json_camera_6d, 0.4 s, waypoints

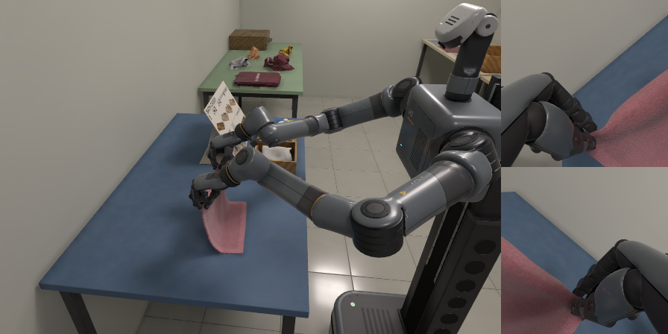R -113 -6 1169, -21 83 51, -98 -20 -8, 0, tips 18 38 124, 24 56 126, 6 52 124, -14 42 56. L -138 107 985, -22 81 55, 96 29 -5, 0, tips 15 -38 124, 24 -54 126, 6 -54 126, -14 -43 56. Base. Camera 789, -1 -85 -52
{"right": {"position": [-0.113, -0.006, 1.169], "rotation": [-0.039, 0.516, -0.856, -0.977, -0.199, -0.075], "gripper": 0.000, "thumb": [0.018, 0.038, 0.124], "index": [0.024, 0.056, 0.126], "middle": [0.006, 0.052, 0.124], "ring": [-0.014, 0.042, 0.056]}, "left": {"position": [-0.138, 0.107, 0.985], "rotation": [0.198, -0.512, 0.836, 0.955, 0.291, -0.048], "gripper": 0.000, "thumb": [0.015, -0.038, 0.124], "index": [0.024, -0.054, 0.126], "middle": [0.006, -0.054, 0.126], "ring": [-0.014, -0.043, 0.056]}, "base": [0.000, 0.000, 0.000]}

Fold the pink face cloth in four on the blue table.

{"right": {"position": [-0.149, 0.027, 1.193], "rotation": [-0.039, 0.516, -0.856, -0.977, -0.198, -0.075], "gripper": 0.000, "thumb": [0.020, 0.069, 0.110], "index": [0.023, 0.036, 0.118], "middle": [0.006, 0.040, 0.117], "ring": [-0.013, 0.042, 0.057]}, "left": {"position": [-0.175, 0.139, 1.009], "rotation": [0.198, -0.513, 0.836, 0.954, 0.295, -0.045], "gripper": 0.000, "thumb": [0.020, -0.069, 0.111], "index": [0.023, -0.036, 0.118], "middle": [0.006, -0.039, 0.117], "ring": [-0.013, -0.043, 0.056]}, "base": [0.000, 0.000, 0.000]}
